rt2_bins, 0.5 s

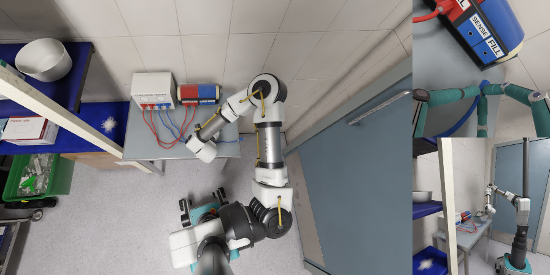R 580 -200 66, 78 -41 -47, -20 -88 44, 5, tips 0 -9 199, 8 4 200, -7 6 200. Base. Camera 146 -21 947, 34 -10 -93, -28 -96 0

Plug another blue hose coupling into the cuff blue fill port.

0 139 135 127 127 128 155 255 128 128 128 128 128 128 128 128 128 128 128 128
